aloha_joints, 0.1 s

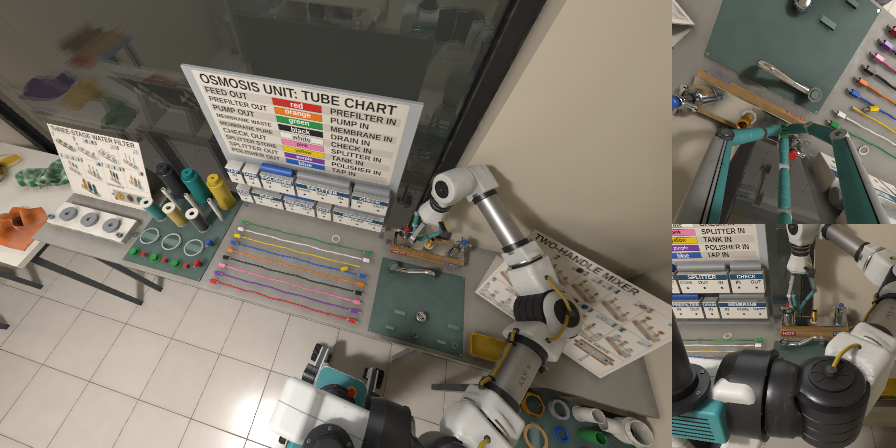R joints 92 30 -75 76 -92 101 132, 607 -82 137, -2 6 -100, -7 100 6, 9, tips 0 -10 199, 10 6 199, -10 6 199. Torso joints 311. Base. Camera 99 18 975, 47 19 -86, 36 -93 0
[1.602, 0.520, -1.312, 1.325, -1.607, 1.768, 2.303, 0.05, 0.000, -0.010, 0.199, 0.010, 0.006, 0.199, -0.010, 0.006, 0.199, 0.311, 0.000, 0.000, 0.000]

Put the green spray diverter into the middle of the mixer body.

[1.612, 0.560, -1.311, 1.208, -1.624, 1.766, 2.260, 0.00, 0.000, -0.003, 0.196, 0.000, 0.000, 0.195, -0.001, 0.001, 0.195, 0.311, 0.000, 0.000, 0.000]
